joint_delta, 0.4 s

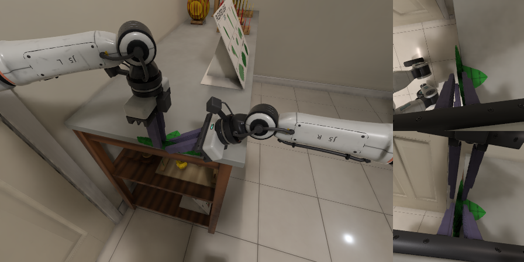R joints 80 25 -95 99 -84 29 -21, 452 136 18, 8 82 -57, 100 -9 1, 19. L joints 94 41 -89 104 -86 93 -33, 450 172 37, 0 0 -100, 100 -10 0, 19. Torso joints 236. Base. Head 10 46. Camera 149 14 406, 69 12 -72, 17 -99 0

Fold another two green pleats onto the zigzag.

R502499499500500504506490 L501495502486505504492511
